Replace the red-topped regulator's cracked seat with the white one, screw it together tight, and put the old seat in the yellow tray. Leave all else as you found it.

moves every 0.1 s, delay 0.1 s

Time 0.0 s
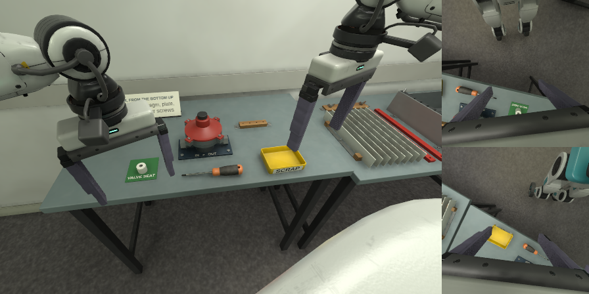C543 R554569334500600500414500449128e618516297 L458584312500600500414500449128e407520256 E469543

hold
R500503500 L500503500
R500509500e500509500 L500509500e500509500
R500514500e500515500 L500514500e500515500
R500513500e500514500 L500513500e500515500
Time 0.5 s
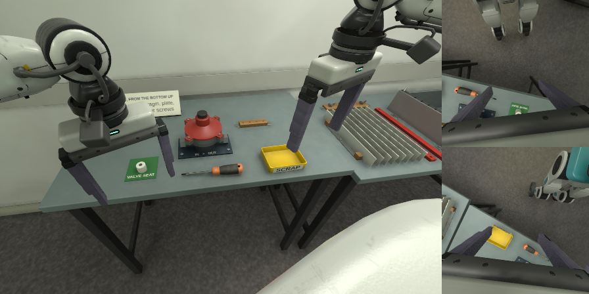C543 R553570334500600500414500449128e618515298 L458584312500600500414500449128e407519256 E469543

R500507500e499507500 L500507500
hold
hold
hold
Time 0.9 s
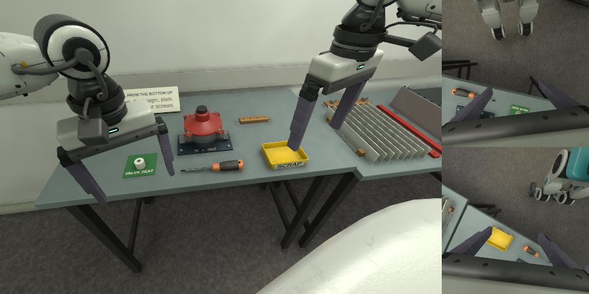C543 R554569334500600500414500449128e618515297 L458583312500600500414500449128e407520256 E469543

hold
B502500498
L500500500 B509500491
B521500480
B533499469
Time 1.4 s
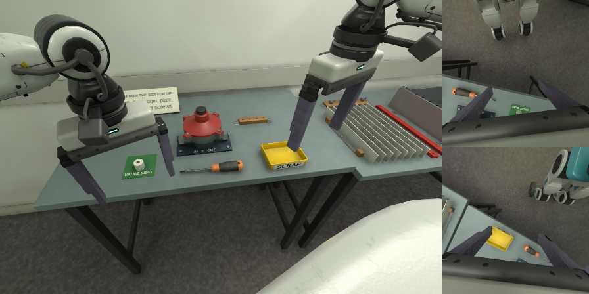C543 R553569334500600500414500449128e618516298 L458583312500600500414500449128e407520257 E469543

R500501502 B543498459
B552498450
L501500501 B558497444
B562497440
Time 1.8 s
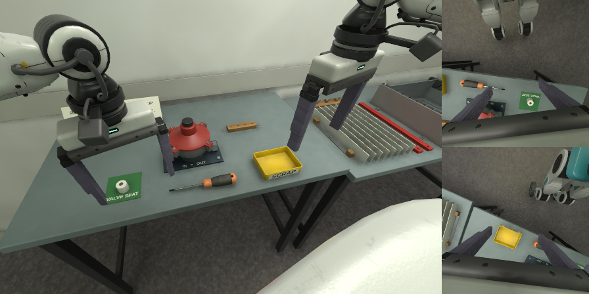C543 R554569334500600500414500449128e618516298 L458583312500600500414500449128e407520257 E469543

B563496439
B562496440
B559497443
B553498449
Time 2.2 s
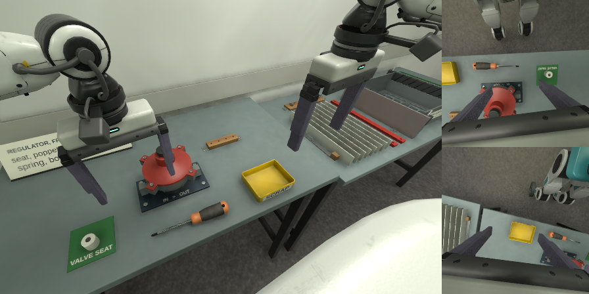C543 R554569334500600500414500449128e618516297 L458584312500600500414500449128e408520256 E469543

B545498457
B535498466
B524499476
B512500488
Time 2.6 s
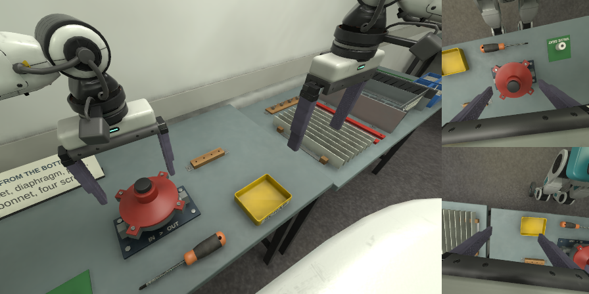C543 R554569334500600500414500449128e618516297 L458584312500600500414500449128e408520256 E469543

R499499499 L499499498
hold
hold
hold
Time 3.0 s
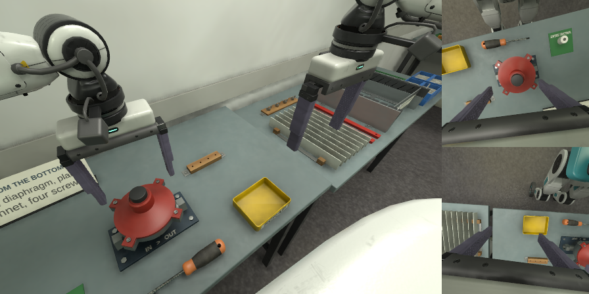C543 R553569334500600500414500449128e618515298 L458583312500600500414500449128e407520257 E469543

hold
hold
hold
E510501
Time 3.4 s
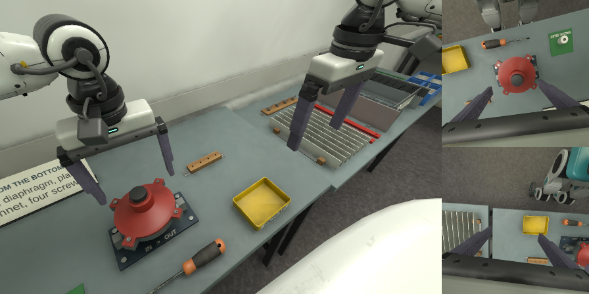C543 R553569334500600500414500449128e618515298 L458583312500600500414500449128e407520256 E469543

E536503
E568506
E593508
E600509
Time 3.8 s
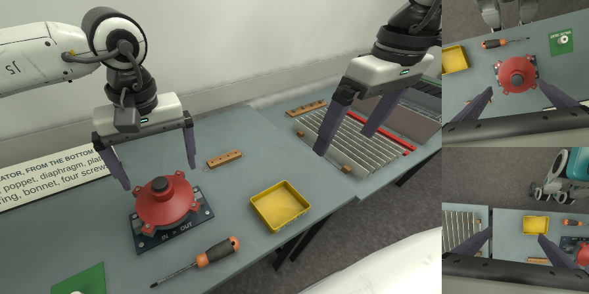C544 R571569323500600500406500465128e628515276 L473583318500600500406500465128e413520273 E479544

E586507
E555505
hold
hold
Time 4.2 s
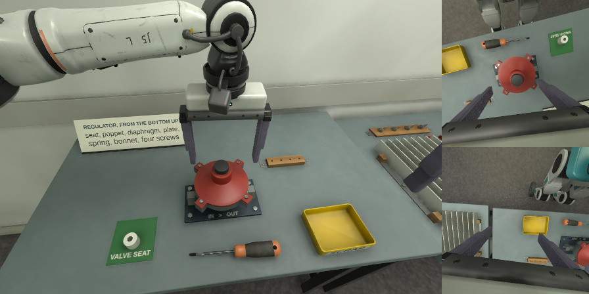C545 R598568295500600500400500498128e636514231 L504583323500600500400500498128e433519300 E499546

hold
hold
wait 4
R498501502501500501500
R497503504
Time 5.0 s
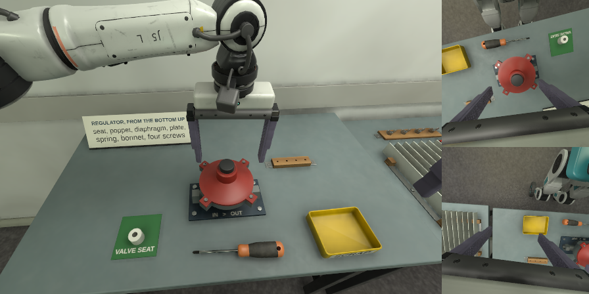C545 R600568293500600500400500500128e636514228 L506583323500600500400500500128e434519301 E500546

R495505505502499502500
R493506507503499504500
R491507508504499505500
R489507510505499505500
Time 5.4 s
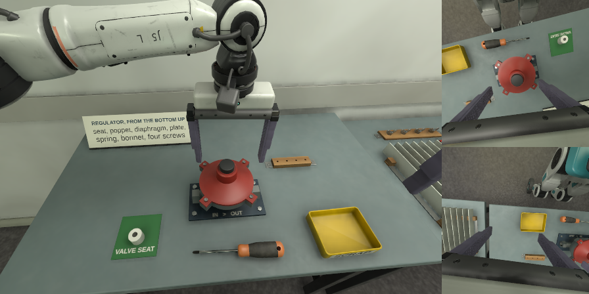C545 R597570295495600504400495499128e636516229 L506583323500600500400500500128e434519301 E500546

R487508512506499506500
R485509513506499507500
R482509515507499508500
R479508517508499508500
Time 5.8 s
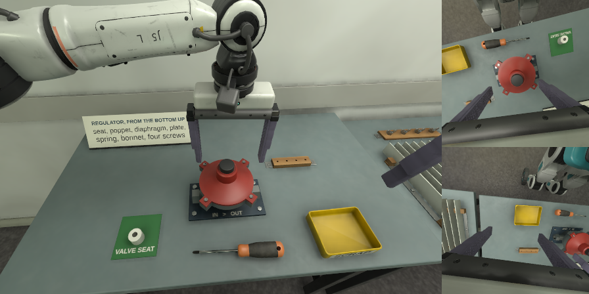C545 R591574301486598512401486497128e638523229 L506583323500600500400500500128e434519301 E500546

R477507518509499509500
R474506518510499511500
R472504520511499512500
R469502521511498513500
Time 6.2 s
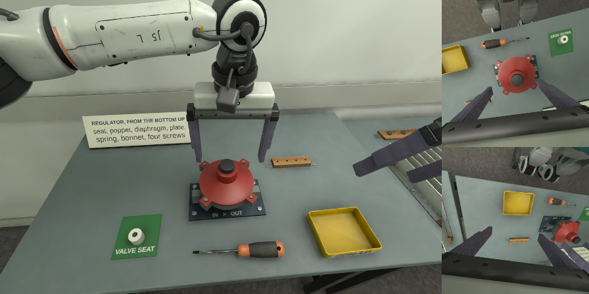C545 R580577309471592526404472492128e638532230 L506583323500600500400500500128e434519301 E500546

R467499520512498514500
R465495520513499515500
R463490521513499516500
R459485519513500518500
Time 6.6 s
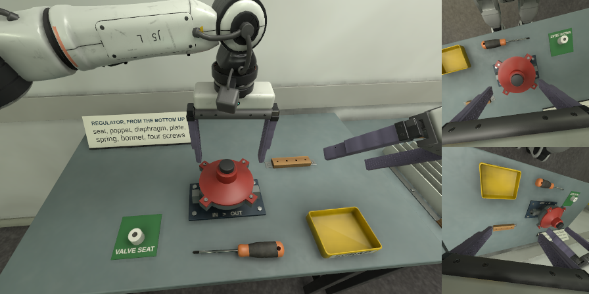C545 R565576318452578540413454483128e638545231 L506583323500600500400500500128e434519301 E500546

R452478509507502525500e493530502
R453477492493504530500e496517500
R461479481481505529500e500503499
R468480478475505527500e501496500
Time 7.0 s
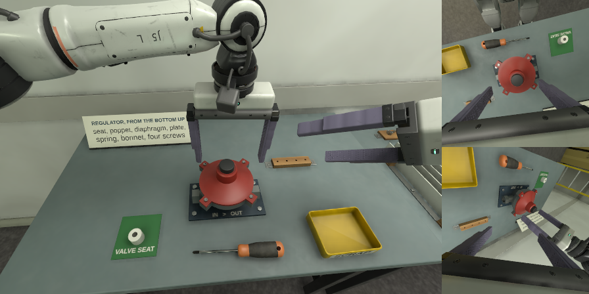C545 R544566317426553542439421492128e636554232 L506583323500600500400500500128e434519301 E500546

R472479477472505526500e502493499
R475477478470505526500e501493500
R478474480468505525500e502493499
R481472483466505525500e502492499
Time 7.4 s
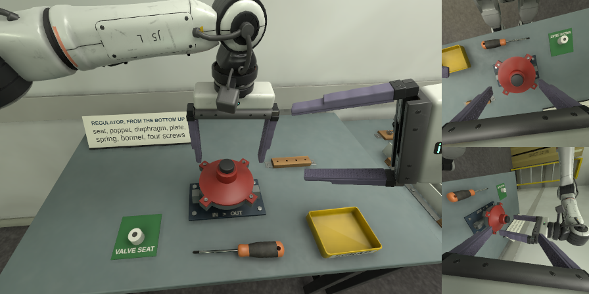C545 R534557309413539530470409530128e637552231 L506583323500600500400500500128e434519301 E500546

R483471486464505525500e501492501
R486470489462505525500e501492500
R489468493460505525500e501493500
R493468497457505525500e502492498
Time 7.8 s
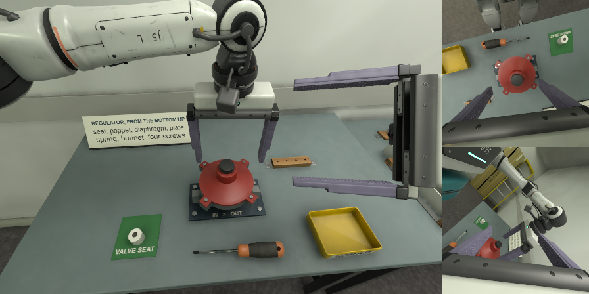C546 R527544303404518521505436577128e637547231 L506583323500600500400500500128e434519301 E500546

R496469502456505525500e501491499
R499472507454505525500e500491500
R502474512453504525500e501492500
R505478516452504525500e501492499
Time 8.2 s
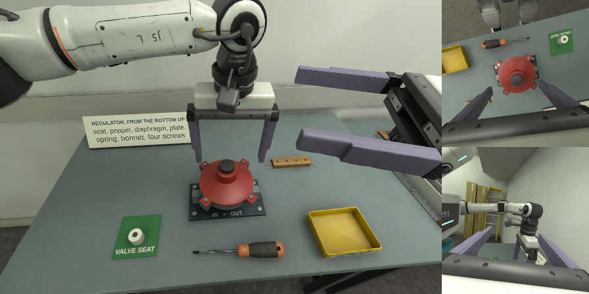C545 R526530306403494525524516596128e638542231 L506583323500600500400500500128e434519301 E500546

R507482520450504525500e501491499
R509488522449504525500e500490499
R511493525449504526500e500490499 Le500500499
R513500527448504526500
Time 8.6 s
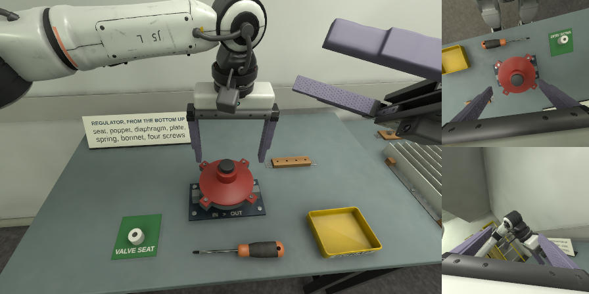C545 R529524314409484539512578561128e638538230 L506583323500600500400500500128e434519301 E500546

R515506528448504527500
R516513527447505528500
R516519525447506528500
R517522524450507527500
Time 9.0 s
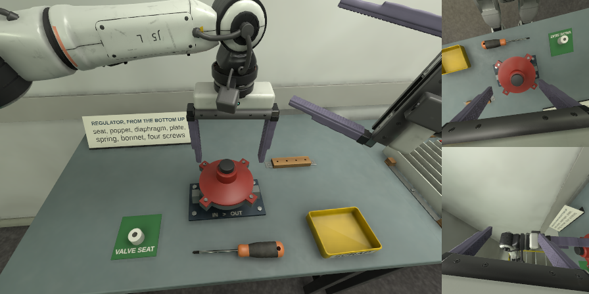C546 R536528326419487557474596485128e638532230 L506583323500600500400500500128e434519301 E500546

R520521526459510522500
R521513526474512511500
R516508521486510501500
R508507513490505496500e500524508
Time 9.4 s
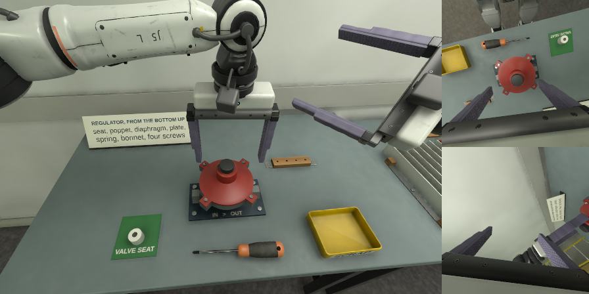C546 R544536336431501572447567448128e638532230 L506583323500600500400500500128e434519301 E500546

R497508505490500495500e499521512
R486507495489494495500e498515516
R480507486489490494500e497512517
R473505475491485494500e495511519
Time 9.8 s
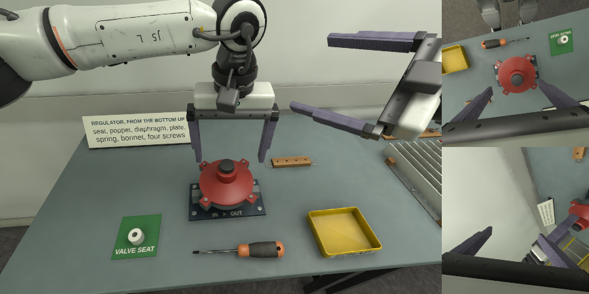C545 R541539337429518568454561436128e638540234 L506583323500600500400500500128e434519301 E500546

R468502466493481493500e496508519
R466499458494477492500e495505523
R469499456495477492500e493501525
R481506470497484490500e495497520
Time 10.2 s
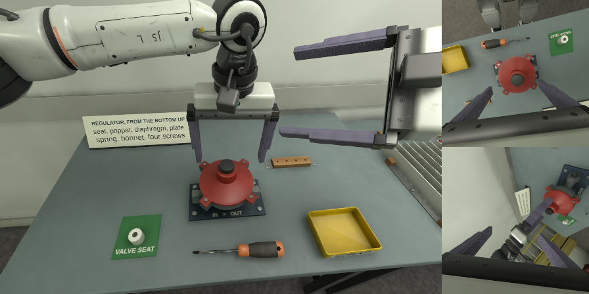C545 R527540321415533542483557420128e636544243 L506583323500600500400500500128e434519301 E500546

R495515491498494487500e495492518
R505519507499502485500e496489515
R511519514499506484500e497488513
R515517517500508484500e496484512
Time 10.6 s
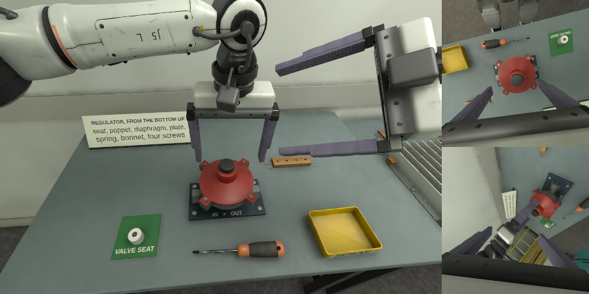C546 R526546318421551535500556417128e634541251 L506582323500600500400500500128e434519301 E500546

R517514518501509484500e497484511
R520510519502510485500e497484509 Le501500500
R523507520503512485500e496483508
R526503521503513486500e496482507
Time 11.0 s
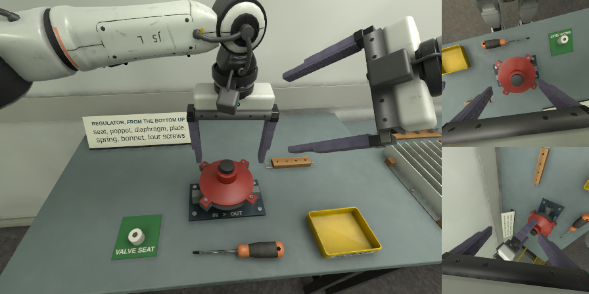C545 R534552326441567546501557418128e632535256 L506583323500600500400500500128e434519301 E500546

R528499521504513487500e496481505
R530496521505514487500e496481504
R527495516504514488500e495481505
R504510493493509494500e493480508
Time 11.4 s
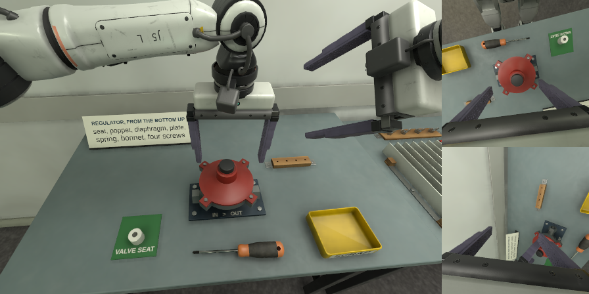C545 R546551335466573560497563422128e631526258 L506583323500600500400500500128e434519301 E500546

R476529462480502501500e490483513
R463537442473498504500e489489516
R464534436472496504500e489493516
R470528434472496503500e489494515
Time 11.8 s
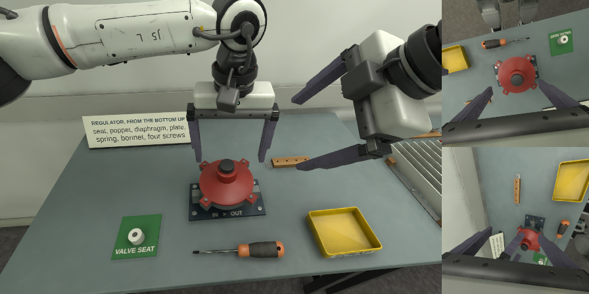C546 R537563318467587537494537407128e627519263 L506582323500600500400500500128e434519301 E500546

R475521435472497501500e489493515
R479514440475498498500e485491518
R484505459483498495500e479488521
R487498481492498493500e479487521
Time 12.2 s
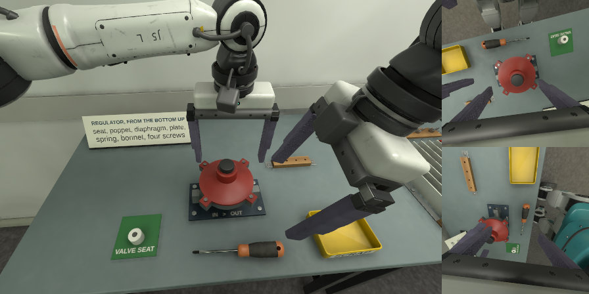C545 R527571292468595501497500400128e621516270 L506582323500600500400500500128e434519301 E500546

R489495494497498493500e477487520
R490494497499498493500e477488518
R490494498500499493500e477488516
R490494498501499493500e478489514
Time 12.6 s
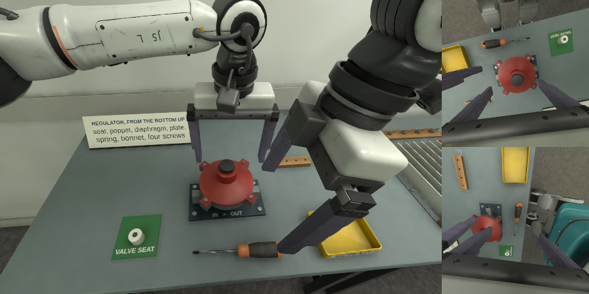C545 R522569288479598496499496400128e612510279 L506583323500600500400500500128e434519301 E500546

R491495498501499494500
R492496497501499495500
R493496497501499495500
R493496497501499495500
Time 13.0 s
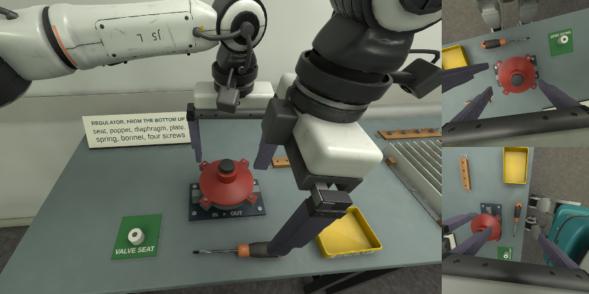C545 R518567287489599498501498400128e600504285 L506582323500600500400500500128e434519301 E500546

R493496497501499495500e483495508
R495497497501500496500
R495498497501500497500
R496498498501500497500
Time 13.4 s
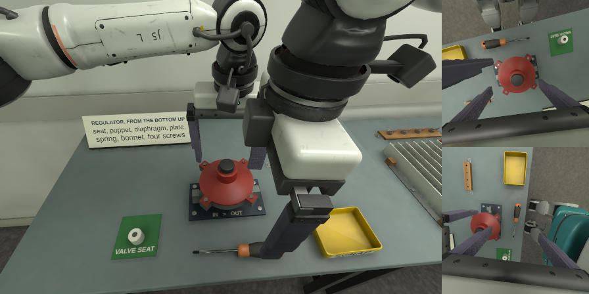C546 R516565286495600499501499400128e595502287 L506582323500600500400500500128e434519301 E500546

R496498498501500497500
R497498498500499498500
R497499498500499499500
R498499499500500499500e495501503
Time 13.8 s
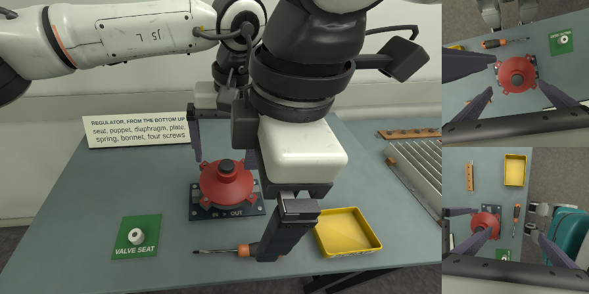C545 R514565285499600500502500400128e590499288 L506582323500600500400500500128e434519301 E500546

hold
hold
hold
L495499509500500500460
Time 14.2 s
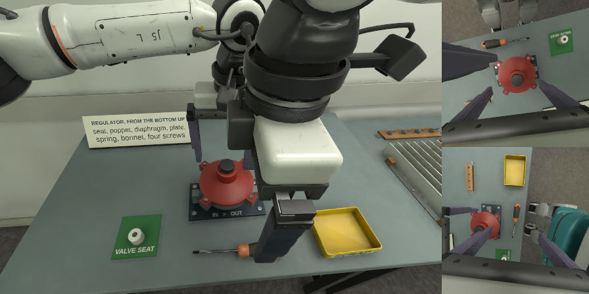C545 R514564285500600500502500400128e589500289 L506582323500600500400500500128e434519301 E500546

L490498518500500500460
L487494522500500500460
R500502500 L488487522500500500460
R500510499 L491472516500500500460
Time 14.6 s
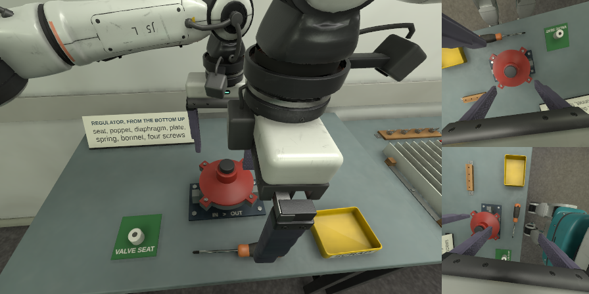C546 R514565285500600500502500400128e589500289 L502580330500600500400500500094e433519301 E500546

R500522499 L495459509500500500476
R500536500501500499500 L498451504
R500546500501500498460 L499448501
R500551499500500498460 L500448500e512469489
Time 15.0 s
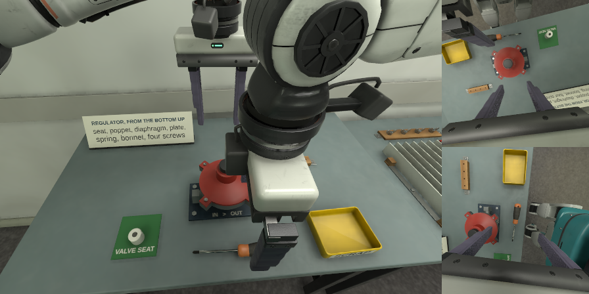C545 R513577285501600500501500400128e588504291 L500562334500600500400500500064e435512299 E500546

R501552499500500498460e489520512 L502449498e515465486
R501549500500500498500e489519510 L506451493e517464483
R500543500500499499460 L512457486e518466481
R500531500500500500468 L519468476e517473482
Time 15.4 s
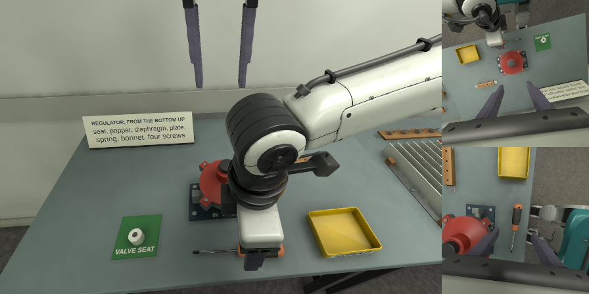C545 R514599285505600500502500400079e583513296 L502540332500600500400500500064e441497294 E500546

R500519500501500500500 L526480467
R500510500 L529492463
R500504500 L529500464
R500501500 L523502471
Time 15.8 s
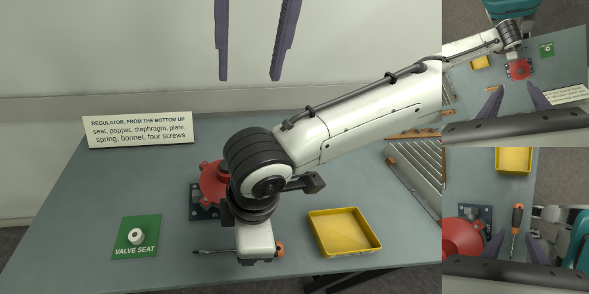C545 R514607285505600500502500400057e581518298 L513532318500600500400500500064e448489287 E500546

R500501500 L516501480
L508501490
hold
hold
